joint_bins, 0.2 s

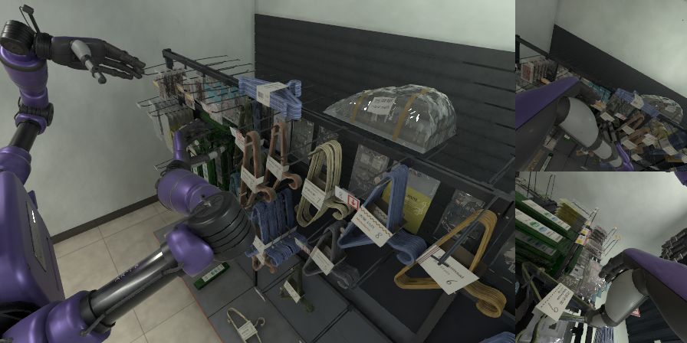R joints 113 13 -113 111 -13 -54 43, 815 180 1634, 99 13 3, -13 98 17, 114, tips 26 12 218, 37 152 219, 7 152 219, -22 153 213, -48 154 192. L joints 108 67 -38 121 90 -91 111, 559 356 1943, 44 -76 -48, -86 -51 2, 168, tips 26 19 216, 37 -182 218, 7 -183 219, -22 -184 213, -49 -181 180. Torso joints 782. Camera 294 -831 2247, 50 65 -57, 79 -61 0

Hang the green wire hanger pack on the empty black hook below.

128 128 127 127 127 129 129 173 128 128 128 128 128 128 128 128 128 128 128 128 128 128 128 128 128 128 128 128 128 128 255 128 128 128 128 128 128 128 128 128 128 128 128 128 128 128 128
